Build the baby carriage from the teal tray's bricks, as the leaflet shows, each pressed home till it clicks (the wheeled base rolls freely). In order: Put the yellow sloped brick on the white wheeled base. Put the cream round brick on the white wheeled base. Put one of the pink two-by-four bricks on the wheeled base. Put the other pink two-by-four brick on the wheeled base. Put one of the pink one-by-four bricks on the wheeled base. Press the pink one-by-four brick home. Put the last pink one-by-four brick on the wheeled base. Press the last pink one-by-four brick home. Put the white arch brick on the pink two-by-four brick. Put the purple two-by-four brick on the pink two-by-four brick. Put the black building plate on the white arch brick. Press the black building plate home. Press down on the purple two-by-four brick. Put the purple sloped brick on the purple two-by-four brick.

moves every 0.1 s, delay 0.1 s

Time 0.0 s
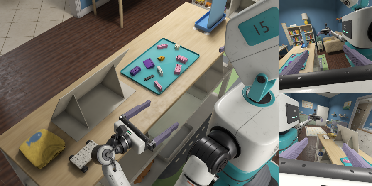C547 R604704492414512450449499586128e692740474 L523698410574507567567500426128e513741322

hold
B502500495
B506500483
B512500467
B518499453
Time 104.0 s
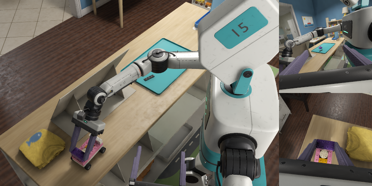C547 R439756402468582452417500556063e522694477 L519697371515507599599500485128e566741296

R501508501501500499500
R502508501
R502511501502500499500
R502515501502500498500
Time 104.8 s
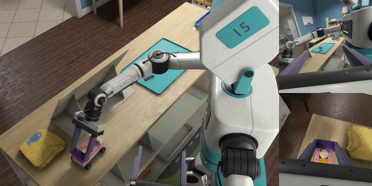C547 R439757402468582452417500556063e522694477 L520697372515507599599500485128e566741296

hold
R503521501
hold
hold
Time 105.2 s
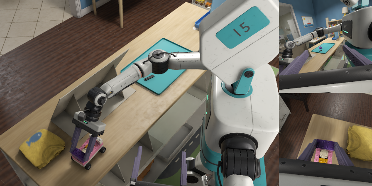C547 R439757402468582452417500556063e522694477 L520697372515507599599500485128e566741296

R503523502
R504525502504499497500
R504526502
hold
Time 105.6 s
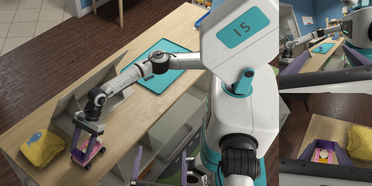C547 R439757402468582453417500556063e522694476 L520697372515507599599500485128e566741296

hold
hold
R503518501502500498500
R501509501501500499500
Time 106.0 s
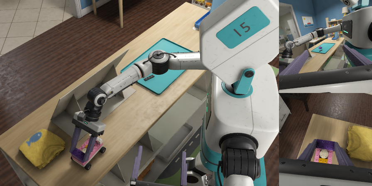C547 R439757402468582452417500556063e522694477 L520697372515507599599500485128e566741296

R500501499
R499495499500500500500
R499493499
hold
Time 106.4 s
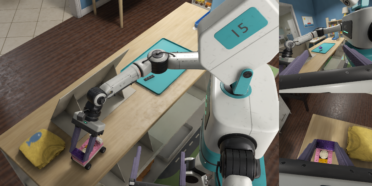C547 R439756402468582452417500556062e522693478 L519697371515507599599500485128e566741296

hold
hold
R500504500501500499500
R500507501502500499500
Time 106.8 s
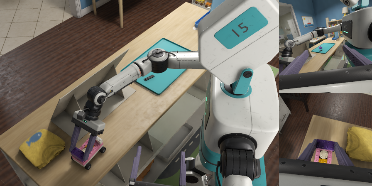C547 R439756402468582453417500556062e522693477 L519697372515507599599500485128e566741296

R501509500
R501508500501500499500
R502508501
R502511501
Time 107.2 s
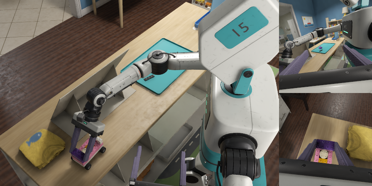C547 R439757402469583453417500556062e522694476 L519697372515507599599500485128e566741296

R503514502502500498500
R503517502
R503520502503500497500
R504522502
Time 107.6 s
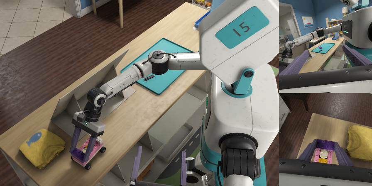C547 R439758402468583454417500556063e522694476 L520697372515507599599500485128e566741296

R504520502
hold
hold
R502515501502500498500
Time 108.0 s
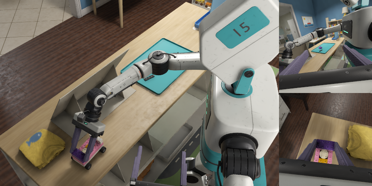C547 R439758402468583454417500556062e522694476 L520697372515507599599500485128e566741296

R502510500
R501505500501500499500
R500501499500500500510
R500501499500500500509
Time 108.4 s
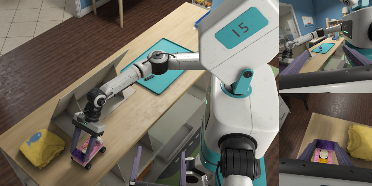C547 R439758402468583454418500557062e522694477 L519698371515507599599500485128e566741296

hold
R500500500
hold
hold
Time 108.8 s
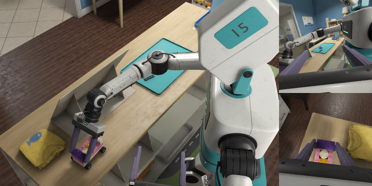C547 R439758402468583454418500557071e522694476 L519697371515507599599500485128e566741296

hold
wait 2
R500490500
R503479502
R516474510500501500500
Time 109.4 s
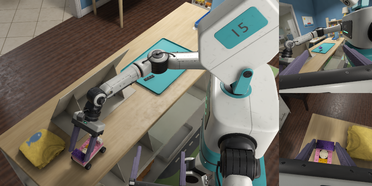C547 R440754402468583454418500557071e522692478 L519697371515507599599500485128e566741296

R530475521
R541482531500502499500
R547492537501503499460e520478558
R549498540501503499500
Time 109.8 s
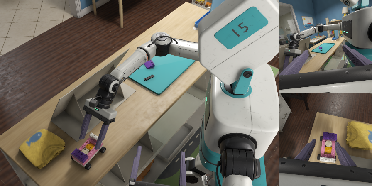C547 R456746414466583455420499560071e527682501 L519697372515507599599500485128e566741296

R548500543501503498500
R546501546501504498500
R543502547501504498500
R541502549501504498500
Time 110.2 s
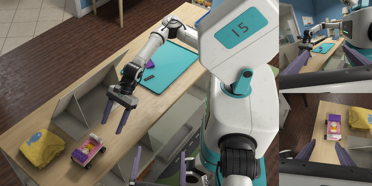C547 R476745433464583458423499564070e542678523 L519697371515507599599500485128e566741296

R539502551501504498500e545498541
R536501553501505498500e550498538
R534501554501505498500
R531502556501505498500
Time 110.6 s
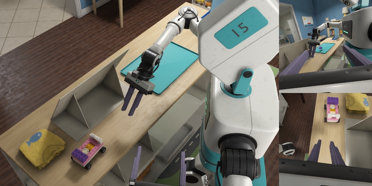C547 R492745456462584462428500570031e564678540 L519698371515507599599500485128e566741296

R528502558501505498500
R526501559501504498500
R524501560501504499500
R521501561501505499500
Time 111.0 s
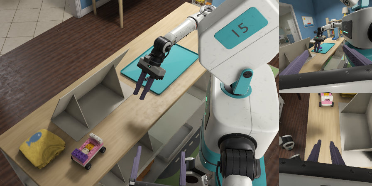C547 R504746481461585465433500574031e591684548 L519697371515507599599500485128e566741296

R519501562501505498500
R517502563501504498500
R515503563501504499500
R512508562501504499500
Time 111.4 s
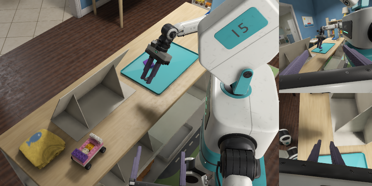C547 R511746507459586468438500579031e612689548 L519697371515507599599500485128e566741296

R510514560501504499500
R507525552501503499500
R505534540501503499500
R502533524
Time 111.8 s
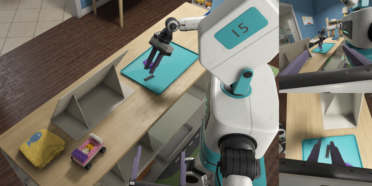C547 R515756530459586470442501581031e617690546 L519697372515507599599500485128e566741296

R501525511
R501514503501501500500
hold
R500500500
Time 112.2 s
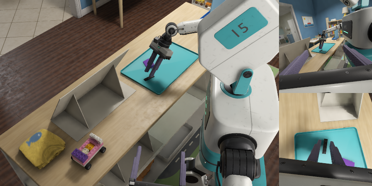C547 R516763532459586471443500582031e617690547 L519697371515507599599500485128e566741296

hold
hold
hold
R499507500
R498515500
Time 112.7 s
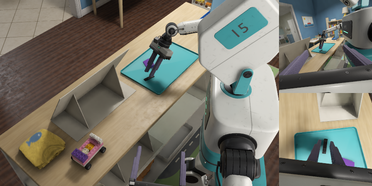C547 R515764532459587472443500582031e616690547 L519697371515507599599500485128e566741296

R499518500
R500516500
R500509500
R500503500
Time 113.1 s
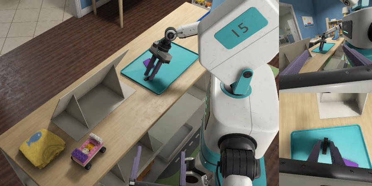C547 R515770532459587471443500582031e614690547 L519697372515507599599500485128e566741296

hold
R500500500500500500468
hold
hold
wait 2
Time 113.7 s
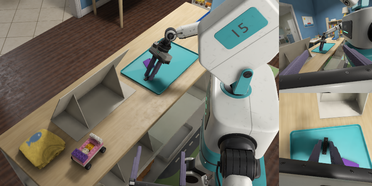C547 R515770532459587471443500582015e614690547 L519698371515507599599500485128e566741296

hold
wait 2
R501489499
R501476496500501500500
R499468484500507500500
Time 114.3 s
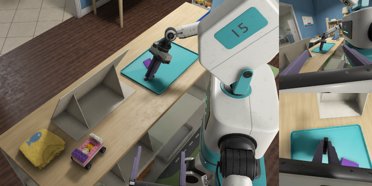C547 R515767532459586472443500582014e616690547 L519698372515507599599500485128e566741296

R496466468500513499500
R492474457500517499500
R489484451500520500500
R486490449499522500500
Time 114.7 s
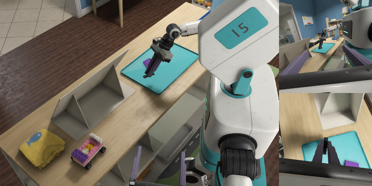C547 R512755518454587482461499592014e615689547 L519698371515507599599500485128e566741296

R482491451499523500500
R477492453499524500500e433493502 Le500500500
R470494454499526500500e415490494
R463495456499528501500e403489479
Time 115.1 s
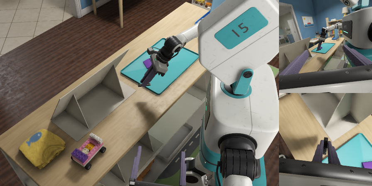C547 R503751496451587498495499600014e586686548 L519697372515507599599500485128e566741296

R457498458499529501500
R453498460500529500500
R452499460500529500500
R452500460500528501500
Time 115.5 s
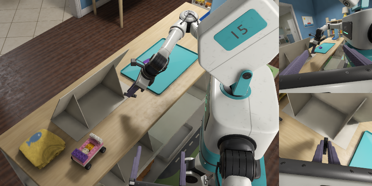C547 R484750479455587519538499593014e546684528 L519697372515507599599500485128e565741296

R454499461500527501500
R459500466499525501500
R469500474499518501500
R481501484500511501500
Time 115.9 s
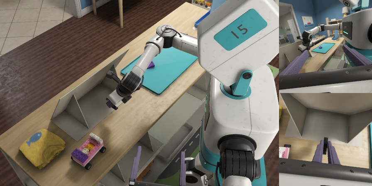C547 R465750463465587536570499571014e527685501 L519698371515507599599500485128e565741296

R491500493500505501500
hold
hold
hold
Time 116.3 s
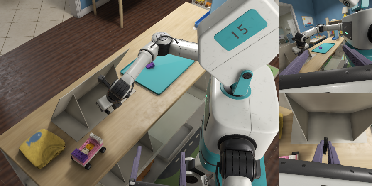C547 R462750461467586538575500566014e526685497 L519698372515507599599500485128e565741296

B500500507
B500500522
B500500540
R500500498 B500500553
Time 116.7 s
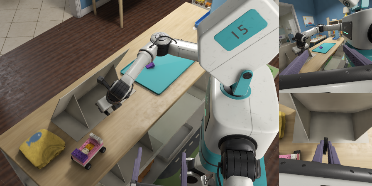C547 R459750455465587536572500569014e520685492 L521697368511507599599500489128e573741294

L501500499 B500500559
B500500556
L500500500 B500500545
B500500529
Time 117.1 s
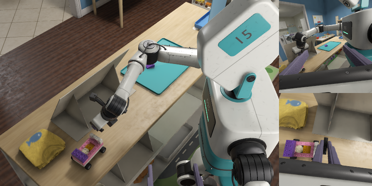C547 R454750430460586530559499580014e508685478 L529698355494507600600500506128e592742291

hold
R500501502
hold
L500500501
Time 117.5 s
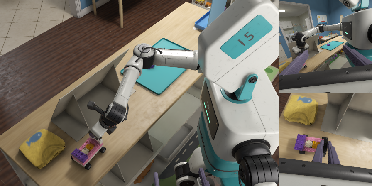C547 R453750426459586529557500582014e507686477 L531698353491507599600500509128e594742291

hold
hold
R500503501
R499507501
R499508500
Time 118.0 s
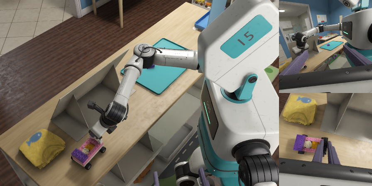C547 R453751426459587529557500582014e507686477 L531698353491507599600500509128e594742291

R500507500
R501506500
R501506500
hold
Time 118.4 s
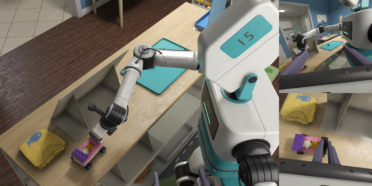C547 R453753426458586529557500582014e507687477 L531697353491507599600500509128e594741291

R500506500499500499500
hold
hold
R500499500
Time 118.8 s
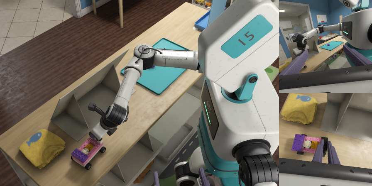C547 R453753426458586528557501582014e507687477 L531698353491507599600500509128e594742291

R500494500
R500493500500500500500
hold
hold
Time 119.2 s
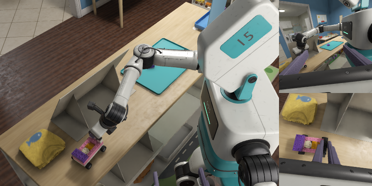C547 R453751426459587528557500582014e507687477 L531698353491507599600500509128e594742291

hold
R500503501
R500506501501499500500
R500507501
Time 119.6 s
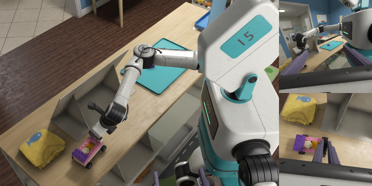C547 R453752426459587528557500582014e507687477 L531697353491507599600500509128e594742291

R500506500
hold
hold
hold
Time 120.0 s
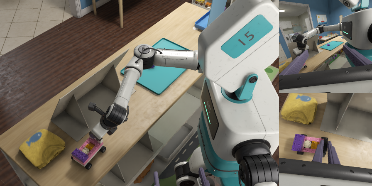C547 R453753426458586529556500583014e507687477 L531697353491507599600500509128e594742291

R500499501
R500494501
R500493500
hold
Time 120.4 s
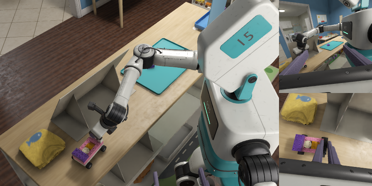C547 R453751426459586528556499583014e507687478 L531698353491507599600500509128e594742291

hold
hold
R500503501500499501500
R500506502
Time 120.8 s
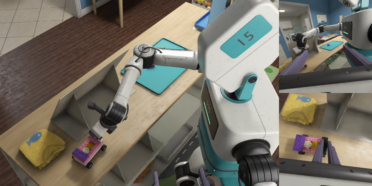C547 R453752427458586528556500583014e507687478 L531698353491507599600500509128e594742291

R500507501499499500500
R500506500
R501505501500500499500
R501505501
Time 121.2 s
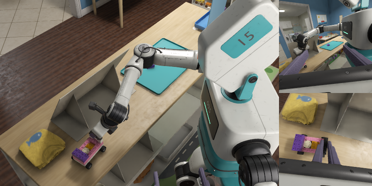C547 R453753427457586527555501583014e507687479 L531697353491507599600500509128e594741291

hold
hold
R500499501
R500494500
